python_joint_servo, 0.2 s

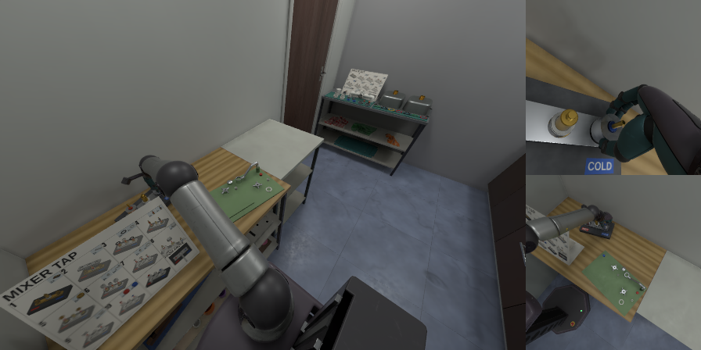R joints 5 65 0 48 2 29 -5, 816 -48 82, 1 -1 -100, 100 -4 1, 37, tips 16 19 124, 24 71 125, 7 72 125, -10 43 56, -22 42 51. Torso joints 685. Base. Camera -4 90 756, 46 -56 -68, -77 -64 0
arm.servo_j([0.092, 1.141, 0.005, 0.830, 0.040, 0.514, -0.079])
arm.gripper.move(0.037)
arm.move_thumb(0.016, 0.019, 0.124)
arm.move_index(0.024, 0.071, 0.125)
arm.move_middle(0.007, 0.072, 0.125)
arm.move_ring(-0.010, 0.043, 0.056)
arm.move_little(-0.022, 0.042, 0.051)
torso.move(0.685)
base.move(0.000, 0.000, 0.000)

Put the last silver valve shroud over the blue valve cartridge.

arm.servo_j([0.092, 1.143, 0.005, 0.829, 0.040, 0.514, -0.079])
arm.gripper.move(0.043)
arm.move_thumb(0.016, 0.016, 0.124)
arm.move_index(0.024, 0.075, 0.125)
arm.move_middle(0.007, 0.076, 0.125)
arm.move_ring(-0.011, 0.043, 0.055)
